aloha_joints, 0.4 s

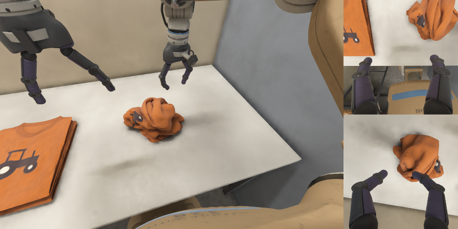R joints 131 0 -134 66 -65 52 50, 486 -159 1000, 2 2 -100, -22 98 2, 54, tips 0 -38 146, 0 33 146. L joints 149 -2 -125 77 -73 63 -111, 394 115 1099, 0 0 -100, 0 -100 0, 126, tips 0 75 146, 0 -74 147. Torso joints 423. Base. Head -18 49. Camera 104 -24 1289, 63 -20 -75, -30 -95 0
[2.603, -0.032, -2.182, 1.336, -1.273, 1.096, -1.929, 1.00, 0.000, 0.075, 0.146, 0.000, -0.074, 0.147, 2.294, 0.005, -2.333, 1.146, -1.133, 0.907, 0.875, 0.43, 0.000, -0.038, 0.146, 0.000, 0.033, 0.146, 0.423, 0.000, 0.000, 0.000, -0.307, 0.850]

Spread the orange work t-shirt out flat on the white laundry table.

[2.605, -0.032, -2.182, 1.335, -1.273, 1.097, -1.930, 1.00, 0.000, 0.075, 0.146, 0.000, -0.074, 0.147, 2.279, 0.116, -2.262, 1.268, -1.115, 0.794, 0.656, 0.49, 0.000, -0.040, 0.147, 0.000, 0.039, 0.147, 0.423, 0.000, 0.000, 0.000, -0.307, 0.850]
